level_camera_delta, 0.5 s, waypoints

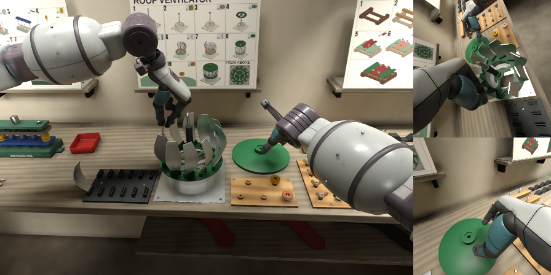R 206 506 724, -35 84 41, 75 0 66, 38, tips 21 18 153, 22 98 154, 8 54 93. L -131 389 686, -36 93 6, -90 -33 -28, 0, tips 21 -48 153, 25 -64 155, 9 -55 79. Base. Camera 574, -2 55 84, 100 3 0

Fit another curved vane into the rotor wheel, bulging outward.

R500500500500500500501t501501500i500499500m500501499 L501505506495500501500t503489497i502511496m500500500 B500500500
